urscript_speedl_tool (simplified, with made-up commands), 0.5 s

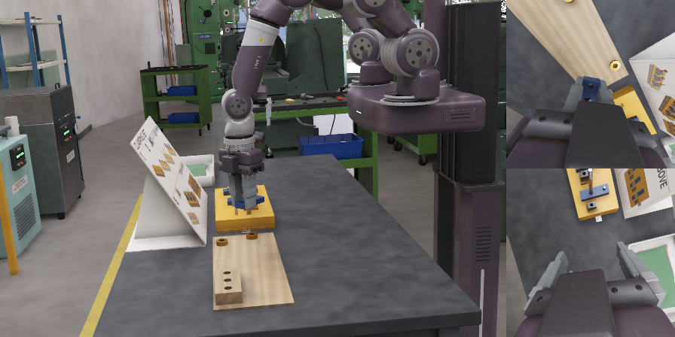R -22 303 1823, -6 87 -48, -100 -6 0, 94. L -46 387 1259, 0 100 0, -75 0 66, 30. Base. Camera 506, -1 24 97, 100 6 0

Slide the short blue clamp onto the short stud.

right: speedl(in_tool([-0.001, 0.000, 0.000, 0.00, 0.00, 0.00]), a=5)
right: rq_move(1)
left: speedl(in_tool([-0.050, 0.074, -0.002, 0.00, 0.00, 0.71]), a=5)
left: rq_move(197)
set_base([0.000, 0.000, 0.000])
